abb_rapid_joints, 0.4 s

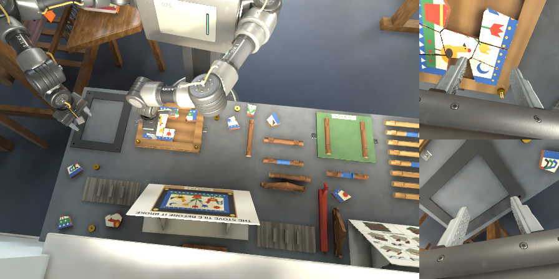R joints 113 44 -121 108 -71 11 -99, 503 -337 183, 0 0 -100, 94 -34 0, 64. L joints 93 -13 -108 86 -71 4 106, 436 -80 82, 0 0 -100, 99 12 0, 67. Torso joints 689. Base. Camera 840 232 1179, -34 -7 -94, -21 98 1
T_ROB_R: MoveAbsJ [113.4,43.6,-121.1,108.0,-70.9,11.3,-98.6], vmax, fine, tool0;
T_ROB_R: g_MoveTo 64.3;
T_ROB_L: MoveAbsJ [92.6,-13.2,-108.3,86.0,-71.2,3.7,106.2], vmax, fine, tool0;
T_ROB_L: g_MoveTo 66.7;
Set_torso [688.7];
Set_base [0.0,0.0,0.0];

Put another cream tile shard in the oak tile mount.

T_ROB_R: MoveAbsJ [113.5,44.1,-121.1,108.5,-71.0,11.2,-98.7], vmax, fine, tool0;
T_ROB_L: MoveAbsJ [92.6,-13.5,-108.3,86.0,-71.3,3.7,106.4], vmax, fine, tool0;
Set_base [-26.6,1.3,-6.1];
